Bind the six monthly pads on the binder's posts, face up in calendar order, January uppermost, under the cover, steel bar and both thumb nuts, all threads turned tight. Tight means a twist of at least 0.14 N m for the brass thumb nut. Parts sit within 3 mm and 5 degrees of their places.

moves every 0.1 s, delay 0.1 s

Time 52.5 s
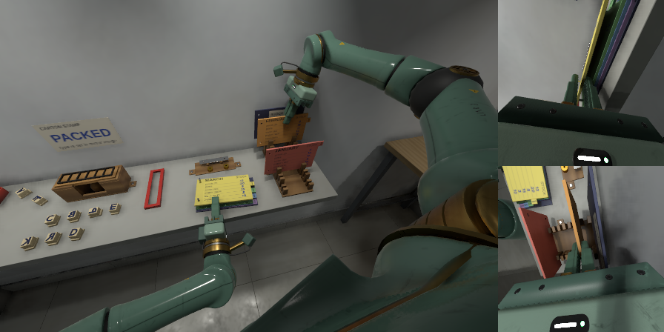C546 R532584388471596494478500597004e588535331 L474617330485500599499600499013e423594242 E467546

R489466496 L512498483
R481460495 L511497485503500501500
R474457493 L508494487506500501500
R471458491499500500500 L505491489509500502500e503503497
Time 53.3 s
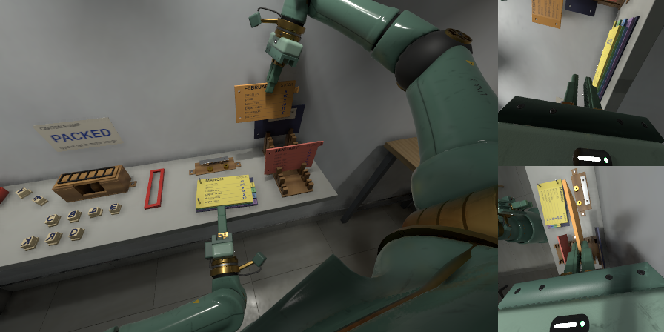C546 R513555381472595489478505597004e576523336 L480611320486480597493598519012e426599237 E467546

R475507467484501500500 L497484496516501504500
R476516462481501500500 L498485495516501504500
R477521459479501499500 L498484494516501505500
R477523458478501499500 L498484494516500505500e502498505
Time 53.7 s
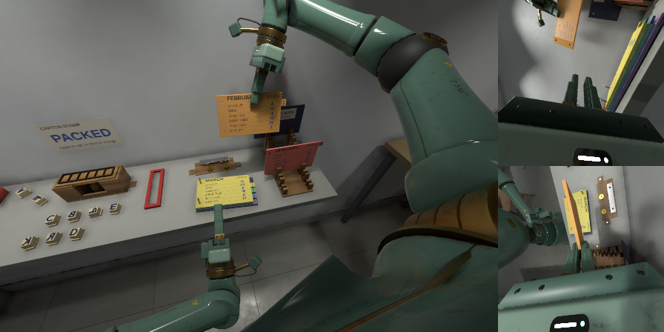C546 R502559366472590466480529593004e570525338 L478604318490457590487590542012e426599237 E467546

R476524458477501499500 L497484495515500504500
R477524459477501499500 L497484497514501504500
R477523460478501499500 L497483499513501504500
R480518466482501499500 L498483504510500503500
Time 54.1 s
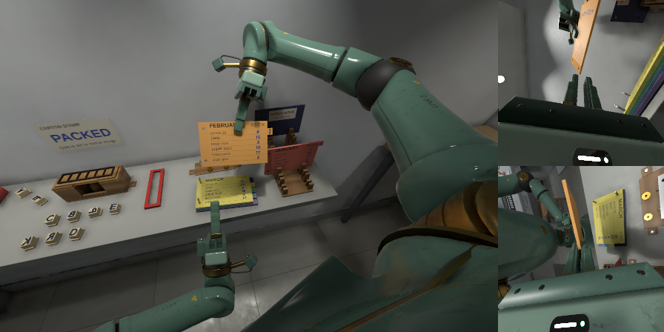C546 R492569348473574439482559579004e565534340 L477597316495438578482578560012e427598239 E467546

R485514473486501500500 L499483510506500501500
R493508485492501500500 L500483514
R498503495 L499484515501500501500
L499486513
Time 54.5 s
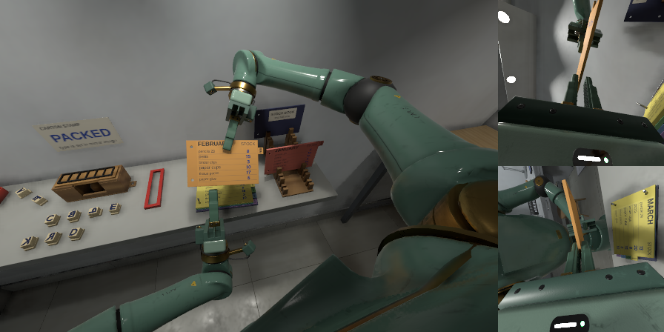C546 R487574339473563427483571568004e562542340 L477590321496432573481572566012e427596242 E467546

L500489511
L500493506
hold
hold
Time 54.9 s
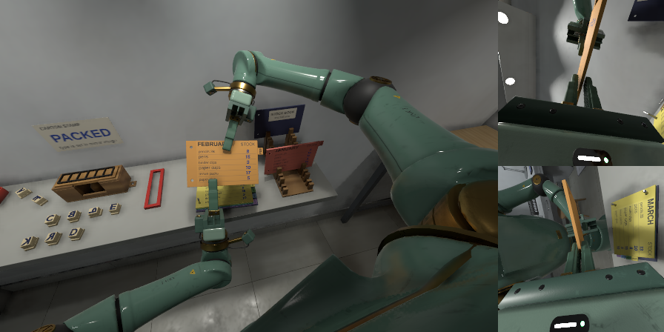C546 R486574339473563427483571568004e562543340 L477586325497432573480572566012e427593245 E467546

hold
hold
L501500500500500500488
hold
hold
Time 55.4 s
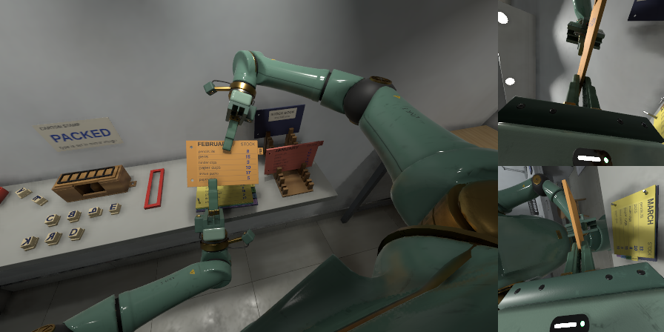C546 R487574339473563427483571568004e562543340 L477586325497432573480572566005e427593245 E467546

hold
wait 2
R500499499500500500514
hold
hold
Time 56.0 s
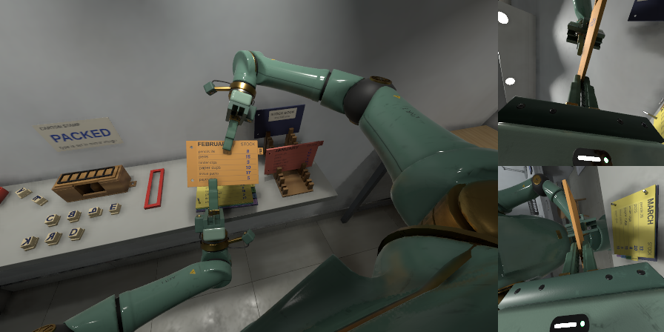C546 R487574339473563427483571568019e562542340 L477586325497432573480572566004e427593245 E467546

hold
R501497503 L500501498
R503493508 L500503495
R508490513501500501500 L500506493500500499500
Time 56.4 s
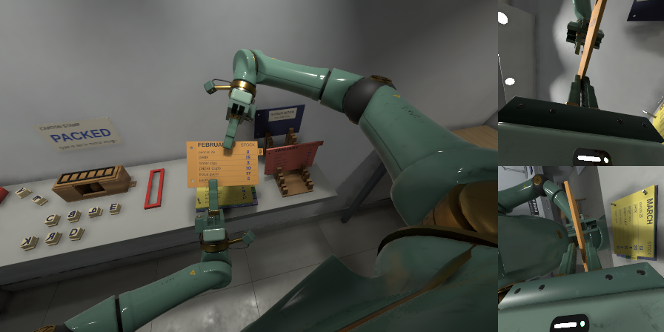C546 R487573340473563427483571568018e561542340 L477587325497432573480572566004e427593245 E467546

R514490517504500501500 L500509493498500499500e499502496
R524496518509500500500 L499511496494500498500e497501496
R535504517515499501500 L498512501489500497500e494500496
R543511516520498501500 L498512505485499496500e493500497
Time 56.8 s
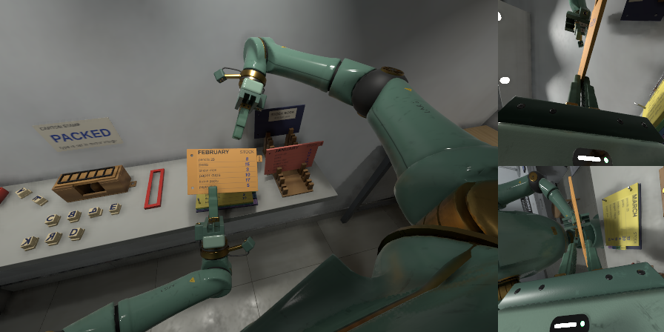C546 R495571348473569433482564574018e565538340 L476591323495437578482577561004e427594243 E467546

R546514516522499501500 L498512508483499495500
R547514516523499501500 L497512509483499495500
R547514516523498501500 L497513508483500495500
R546513516522498501500 L497513508482500495500
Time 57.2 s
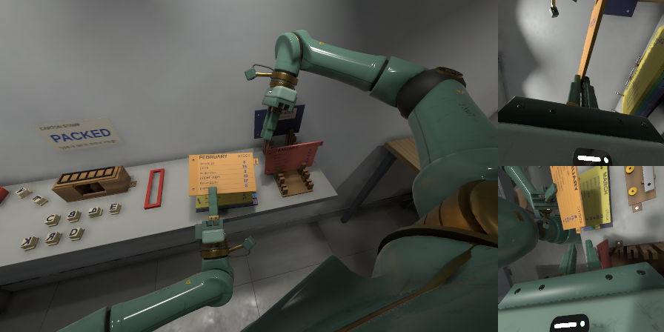C546 R515577355472587459480536591018e584536334 L475597326490459591487591540004e423594242 E467546

R546513516522499501500 L497513508482499495500e493495502
R542514515520499501500 L497513508483499495500e494494504
R534518512516499500500 L497513507484499495500e495494503
R522522508511499500500 L497514506485500496500
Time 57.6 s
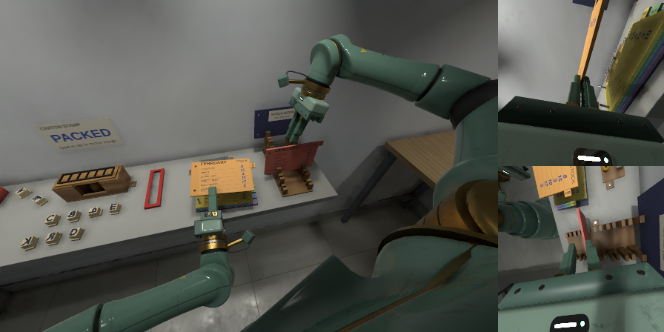C546 R533583361471595487478506597018e602537322 L473603330486485598494599514004e420592243 E467546

R509525503 L498515504489500497500
R502524500 L499515503493500498500
R500519500 L499514501
R500512500 L500510500
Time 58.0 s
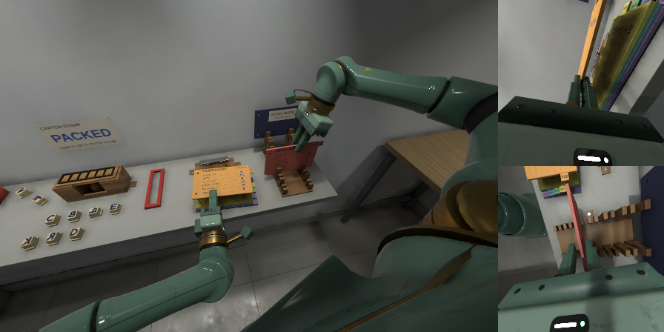C546 R538594363471596493477500597018e607538318 L473610332486500599498600499004e420591243 E467546

hold
hold
L500499499
hold
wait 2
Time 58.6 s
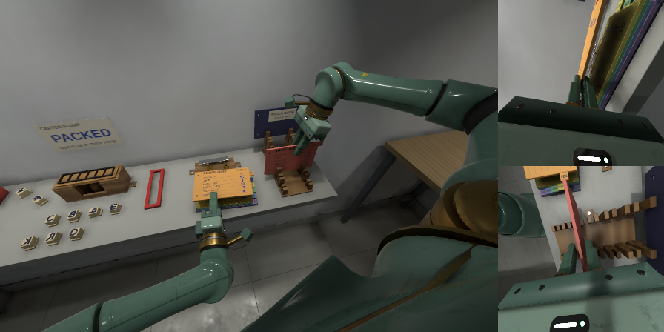C546 R537596363471596493477500597018e606538318 L473612332486500599498600499004e421592243 E467546

L500502500
L500504500
L500504499
L500504499
L500504500
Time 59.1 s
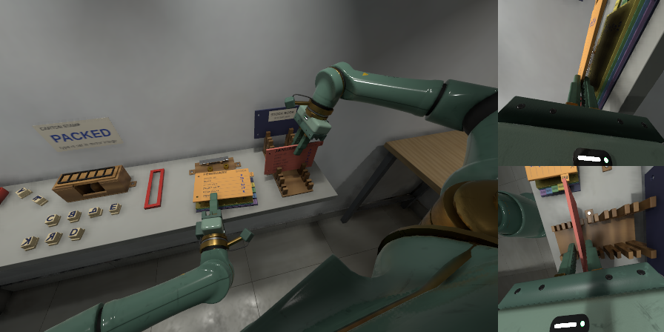C546 R537596363471596493477500597018e606538318 L473613332486500599498600499004e421593243 E467546

L500504500
L500504500
L500504499
L500504499
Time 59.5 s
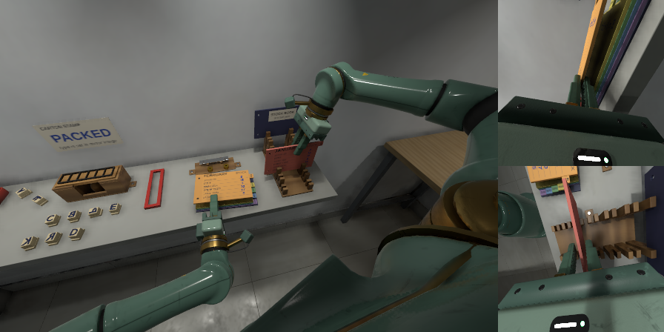C546 R537596363471596493477500597018e606538318 L473615332486500599498600499004e422593242 E467546

L500504500
L500506500
L500499500
hold
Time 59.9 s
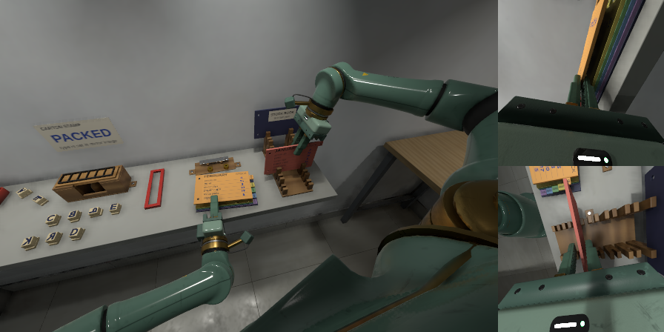C546 R537596363471596493477500597018e606538318 L473616332486499599497600501005e423594243 E467546

hold
L500500499
hold
hold
hold
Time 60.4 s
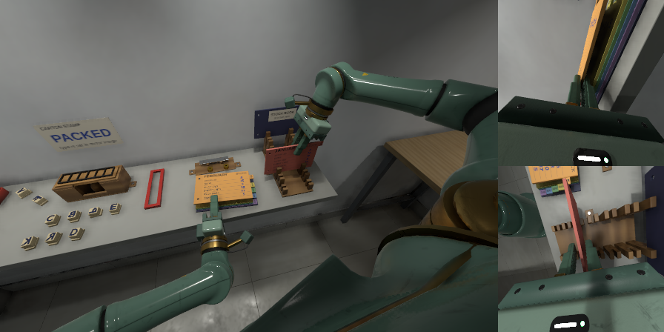C546 R537596363471596493477500597018e606538318 L473616332486500599498600500004e422594242 E467546

L500500499499499499500
R500499500
L499501499500500499500
hold
L499499499
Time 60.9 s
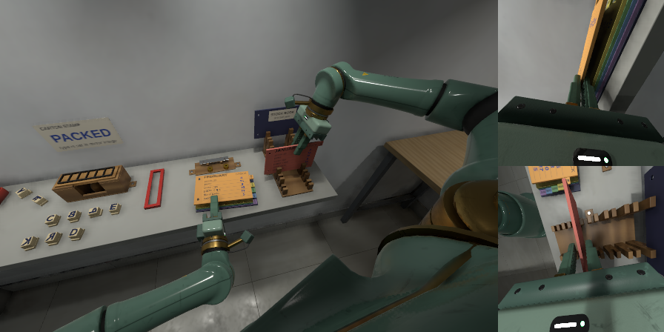C546 R537596363471596493477500597018e606538318 L473616332486501599499600499004e422594242 E467546

L500499498
L501499499
hold
L501499501
L501500501
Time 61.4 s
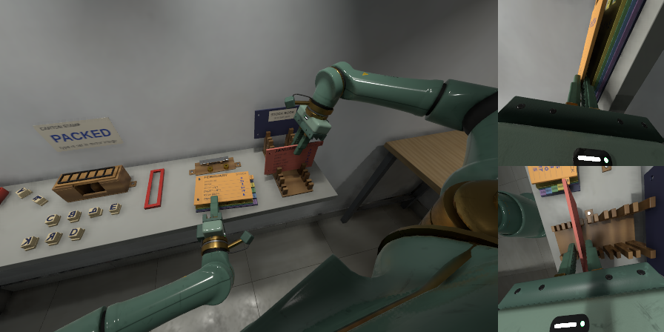C546 R537596363471596493477500597018e606538318 L473616332485501599499600499004e422594242 E467546

L500502500
L500504499
L499504499
L500503499
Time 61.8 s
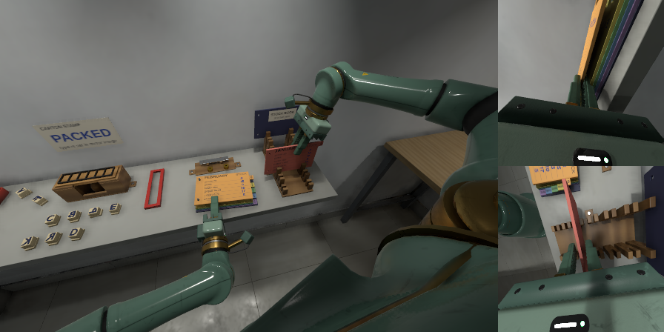C546 R537596363471596493477500597018e606538318 L473617332485501599499600499004e423594242 E467546

hold
L500500500
hold
hold
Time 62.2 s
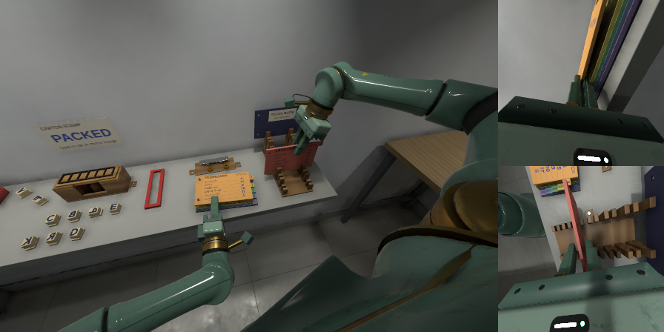C546 R537596363471596493477500597018e606538318 L473617332486500599499600499004e423594242 E467546

hold
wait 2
R500500500500500500482 L500497499500500500510
R500500499 L500495499500500500508
hold
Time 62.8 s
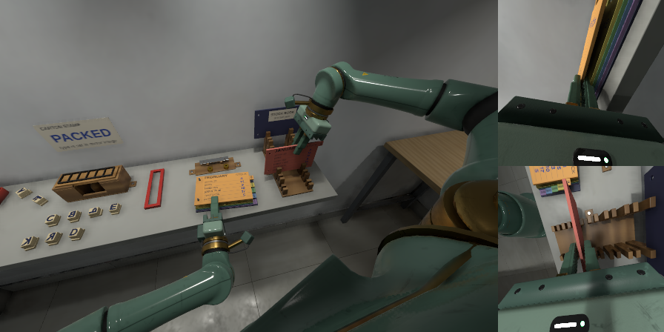C546 R537596363471596493477500597004e606538318 L473617332485500599499600499010e423594242 E467546

hold
hold
hold
L500499500
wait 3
R500492500 L505498493
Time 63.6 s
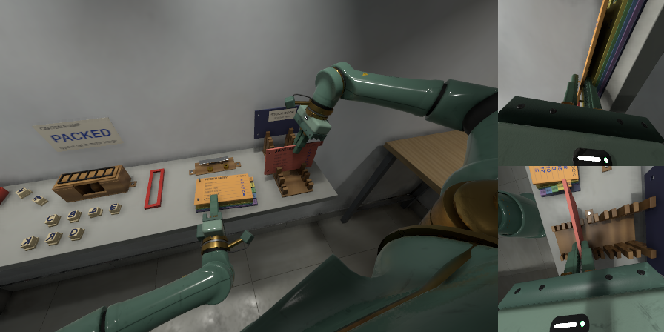C546 R537596363471596493477500597004e606538318 L473616332485501599499600499013e422594242 E467546

R499484499 L510498486
R493478496496500500500 L514498481
R486477493492501499500 L515497478502500500500
R474481488485501499500 L512493481507500501500
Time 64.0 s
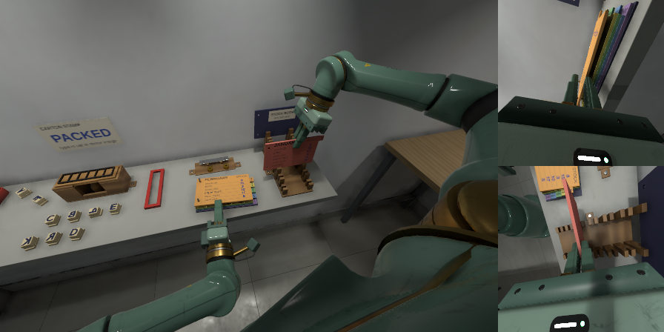C546 R536589363471595491478503597005e606538319 L477615326486501599499600499012e424596239 E467546

R463484483480501499500 L506489485512500503500e504505495
R455486480478501499500 L501485490517501505500e502502498
R452488477479501499500 L497482494520501506500e501501499
R451488475479501499500 L496480494522501506500e502501500
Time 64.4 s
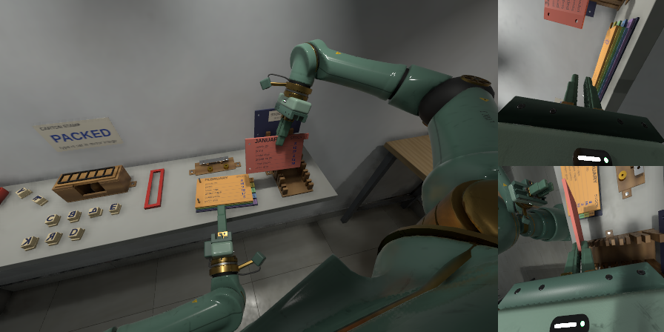C546 R519582355473589463480532593004e593538329 L480610320487480597493598519012e425599237 E467546

R451487475479501499500 L497479493522501506500e503500502
R451487476479502499500 L497479492522501506500e504500503
R452487477480502499500 L496480493522500506500e504499503
R459489480483501499500 L496480495520500506500
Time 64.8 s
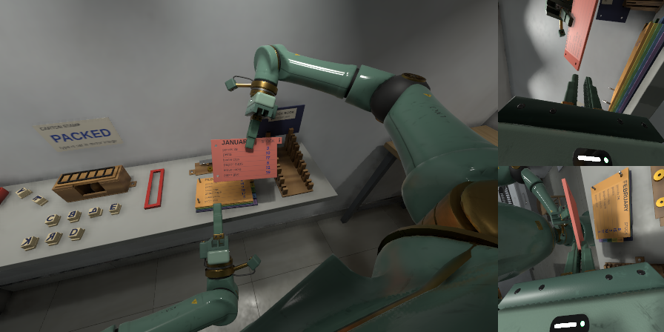C546 R498577345473574438482560578004e574540337 L478601317492449586485586549012e426599237 E467546

R469491484487501500500 L497479498518501505500
R483495491493501500500 L498477508512501503500
R495498497 L499476518505500501500
L500479521
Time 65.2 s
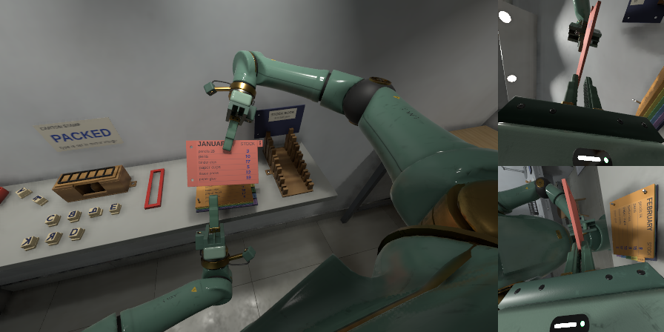C546 R486574339473563427483571568004e562543340 L477592319496432573481572567012e428597240 E467546

L500483517
L499490509
hold
hold
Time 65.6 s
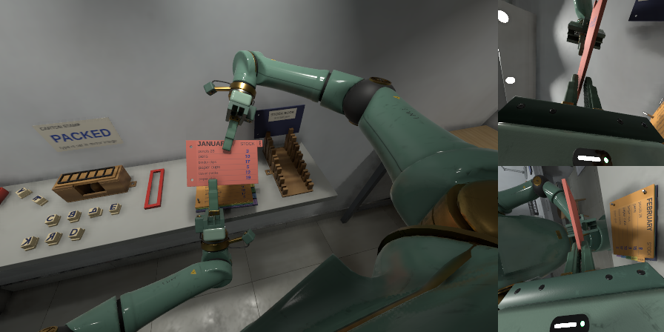C546 R486574339473563427483571568004e562543340 L477586325496431573481572567012e428594245 E467546

hold
hold
R500499499499500500500 L500500500500500500488
hold
R500499499
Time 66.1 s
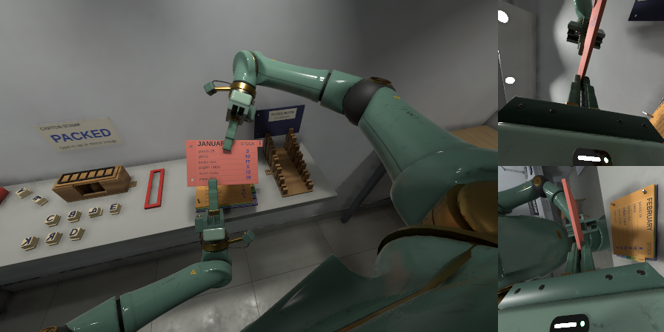C546 R486574339473563427484571568004e562543340 L477586325496431573481572567004e428594245 E467546

hold
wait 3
R500499499500500501531
hold
hold
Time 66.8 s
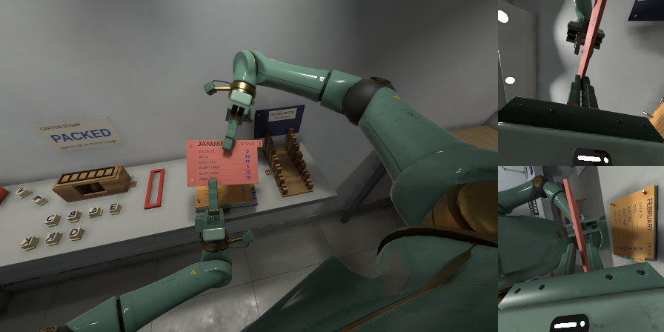C546 R486574339473563427483571568035e562543340 L477587325496432573481572567004e428594245 E467546

hold
R501498502 L500501497
R502495505 L500504494
R506492511501500500500 L501507493499500500500
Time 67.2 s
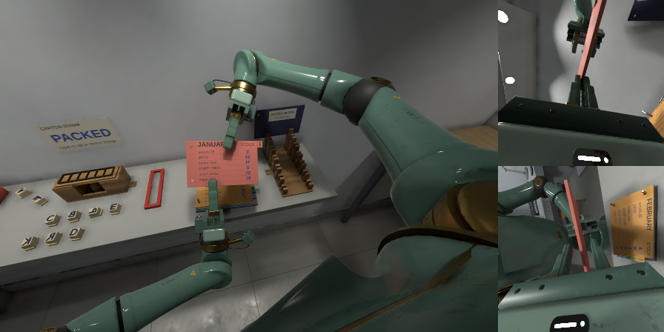C546 R487573340473563427483571568035e562543340 L477587325496432573481572567004e428594245 E467546

R510490517504500500500 L500509494496500499500e498501497
R518492526509499500500 L499509497493500498500
R528496533516499501500 L499509501491500497500
R534498538520499501500 L498510504488499497500
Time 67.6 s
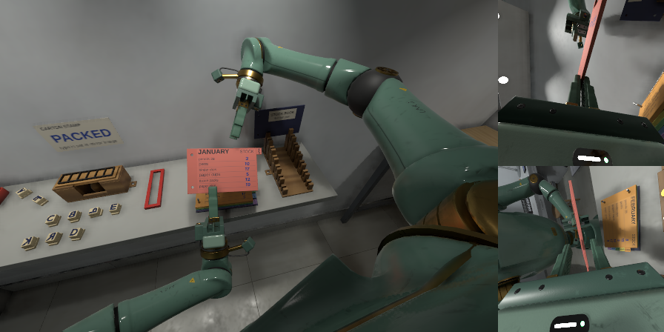C546 R493570349473569433482565574035e562538340 L476591323495438578482577561004e427595243 E467546

R536499540522499501500 L498509505486499496500
R535499541522499501500 L498509506485499496500
R535498541522499501500 L497509507484499496500
R536498541522499501500 L497509507484500496500
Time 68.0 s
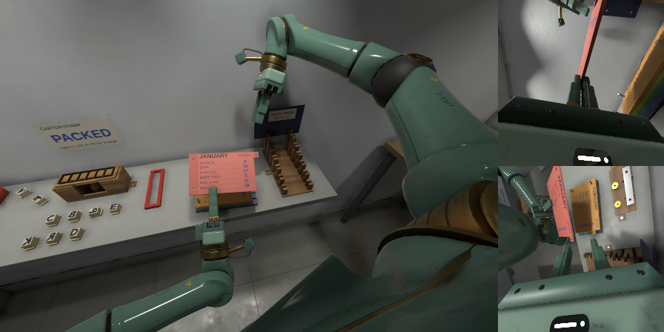C546 R508570367472586458480538590035e571532338 L475596326490456589486590542004e424595241 E467546

R536498541522498501500 L498509506485500496500e492495502
R536497542522499501500 L498509506485499496500e494495504
R535497542522499502500 L497510506484499496500
R528503534519499501500 L498510506485499496500
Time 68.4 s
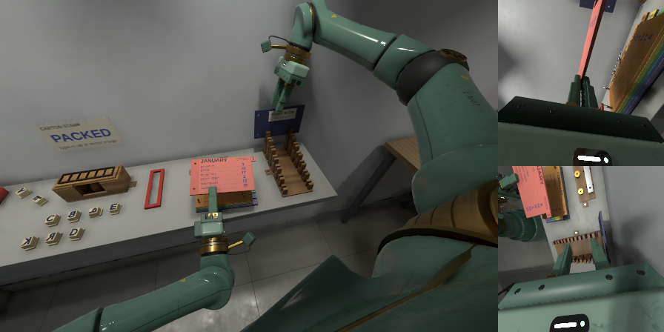C546 R524569385470595487478507597035e580530335 L474600329487479597492598520004e421593242 E467546

R517513521512500501500 L498510505486499496500
R507521510505500500500 L499511504487500496500
R502522505502500500500 L498513503489500497500
R499519502 L499513502492500498500
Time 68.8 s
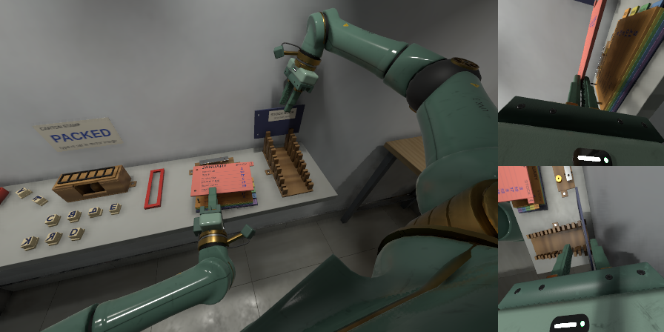C546 R530575393470595500477493597035e586532333 L473605331486501599497600499004e420592242 E467546

R499514500 L500514501
R500508500 L500511500
hold
R500500500
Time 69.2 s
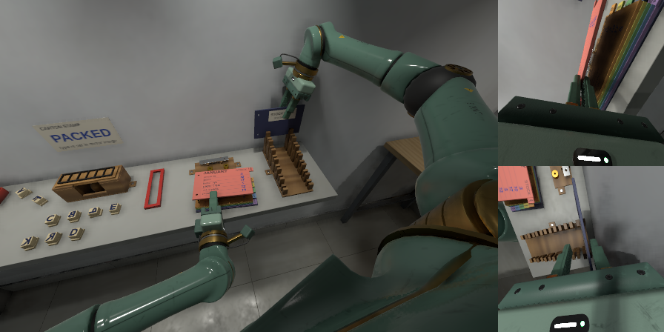C546 R530581394470595501478492597035e586535333 L473610331485506599499600494004e420593242 E467546

hold
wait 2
L500501499500499499500
R499499501500499500500 L500503499
L500503499
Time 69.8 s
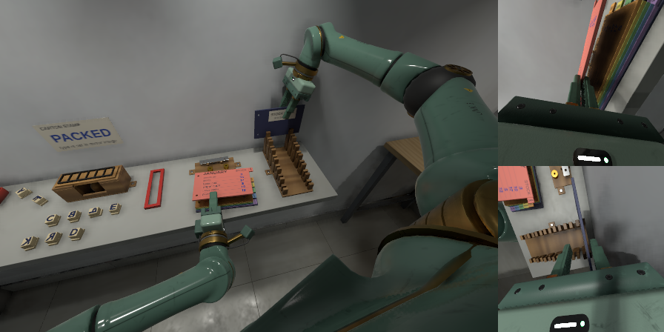C546 R530581394470595501477492597035e586535333 L473611331485506599499600493004e420593242 E467546

R500499501 L500504500e501499502
L500504500e501499502
L500504499e502500500
L500504499e502501499
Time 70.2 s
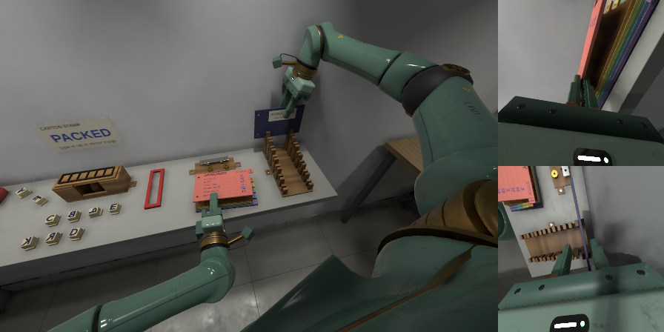C546 R530581394470595500477492597035e585535333 L473613331485506599499600494004e421593242 E467546

L500504499e502501500
L500505499
L500504500
L500505500
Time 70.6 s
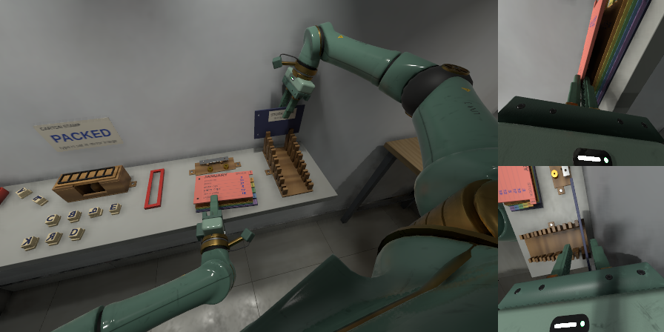C546 R530581394470595500477492597035e585535333 L473615331485506599499600494004e421594242 E467546

L500504499
L500503499
hold
L500500499
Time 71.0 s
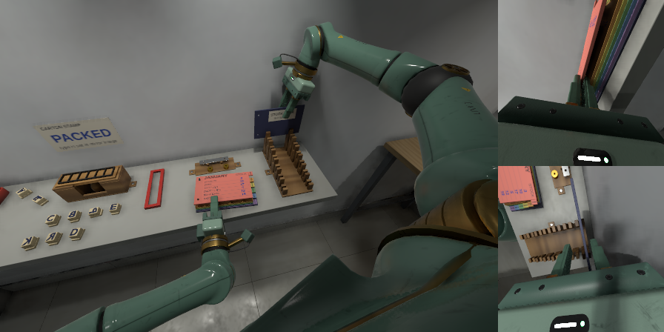C546 R530581394469595501477492597035e585535333 L473616331485505599499600494004e422594242 E467546

hold
hold
hold
hold
hold
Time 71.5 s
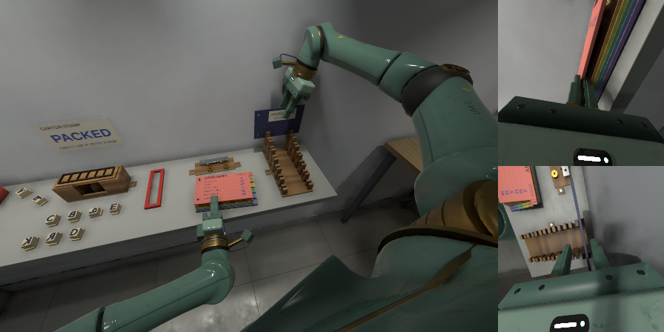C546 R530581394469595500477492597035e585535333 L473616331485506599499600494004e422594242 E467546

R500499499500500500464 L500497499500500500510
L500495499500500500508
L500495500
hold
R500500499
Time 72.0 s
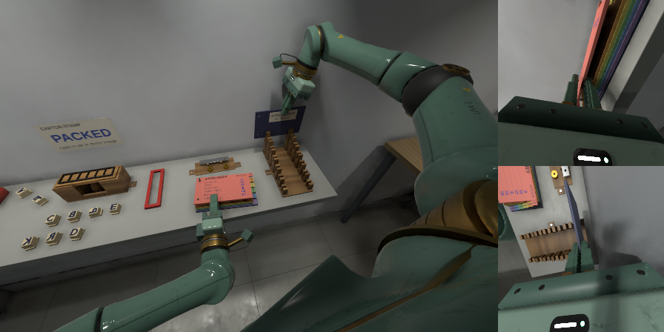C546 R530581394470595501477492597003e585535333 L473615331485506599499600494012e422594242 E467546

hold
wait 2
R500494499 L505499493
R500488498 L510498486
R497482493499499500500 L513498481
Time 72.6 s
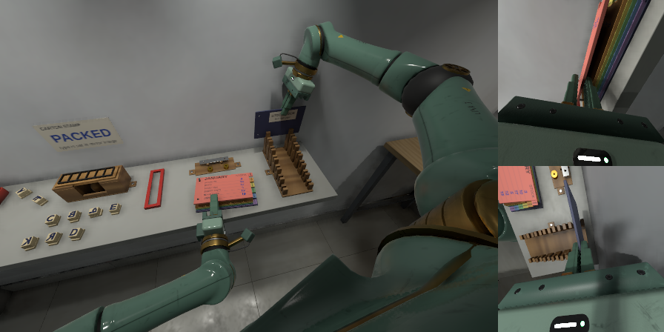C546 R530580394470595500477492597003e585535333 L474615330485506599499600494013e422594241 E467546

R492482487496500499500 L515497480502499500500
R482489473488500499500 L512495482506500501500
R471496460480500498500 L508491486511501503500e505505495
R464498452477501498500 L503488490515501504500e503503498
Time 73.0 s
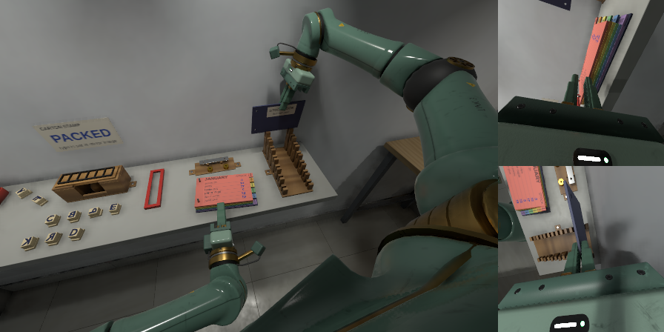C546 R526574389470595496477497597007e584532333 L479614322485503599499600497012e424598237 E467546

R463500451476501498500 L501486493517500504500e503502499
R464500453476501499500 L500485495519501505500
R463500453476501499500 L500484496520501506500
R463499452477501498500 L499484495521501506500
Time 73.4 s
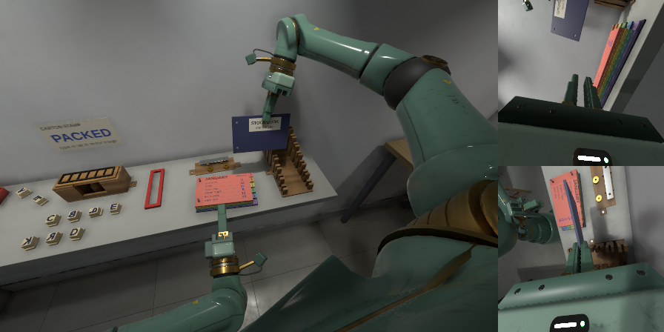C546 R511574370472589465479530593003e576533337 L480608319487477597492597522012e426599237 E467546

R463498453478501498500 L499484494521501505500
R465498456479501499500 L499484494520501505500
R468498461481501499500 L499484495519501506500
R475498469484501499500 L499483498517501505500
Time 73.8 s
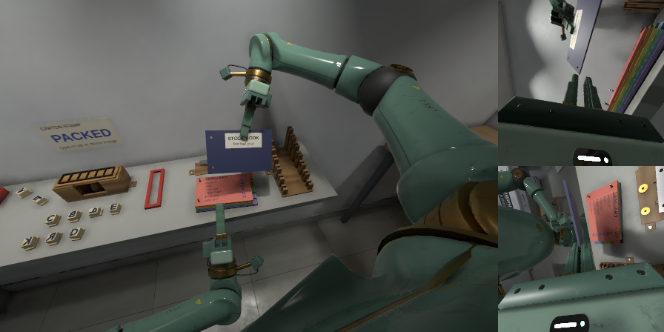C546 R495573351473575439482558579003e566538340 L480601317492449585485585550012e428600237 E467546

R481498477488501500500 L499482503514501504500e505494512
R490499487 L499480511509500502500e503490515
R497499495498500500500 L500479517504500501500
L499481518
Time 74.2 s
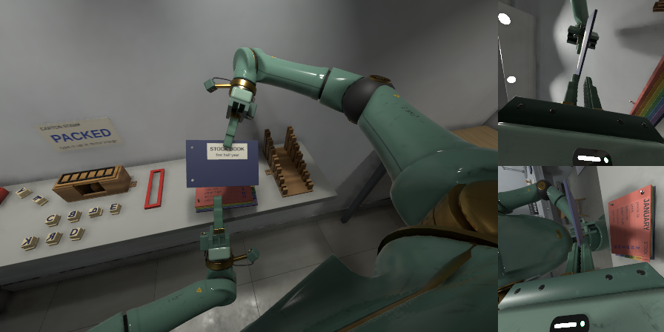C546 R487573341473563427483571568003e561542340 L480593319496432573481572566012e430597242 E467546

L499484515
L500491508
L500497502
hold
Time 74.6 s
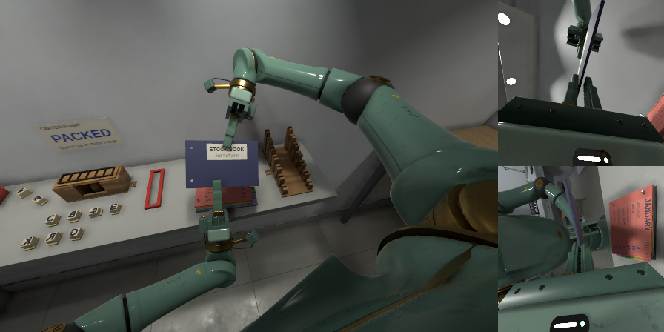C546 R487573340474563427483571568003e561542340 L479587325497431572481572567012e430594246 E467546

hold
hold
L500499499500500500488
hold
L500499499
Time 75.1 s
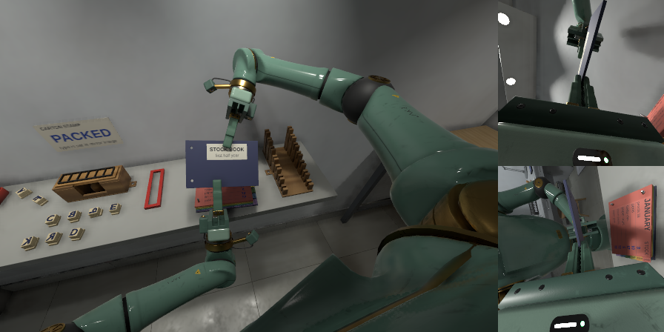C546 R487573341473563427483571568003e561542340 L479587325497431573481572567003e430594246 E467546

hold
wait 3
R500500500500500500531
hold
hold
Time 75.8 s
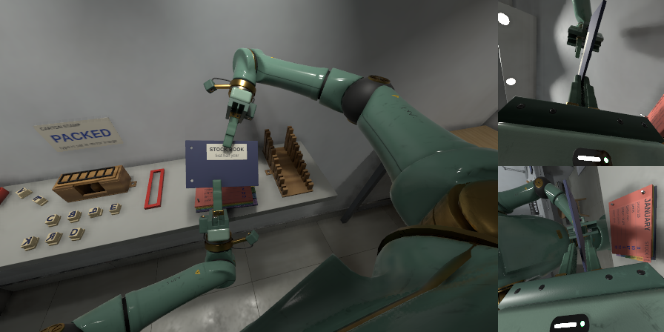C546 R487573341473563427483571568032e561542340 L479587325497431573481572567003e430594246 E467546

R500499499
R501497502 L501500498
R503492507 L501502496
R502493513503500500500 L500505496498500499500
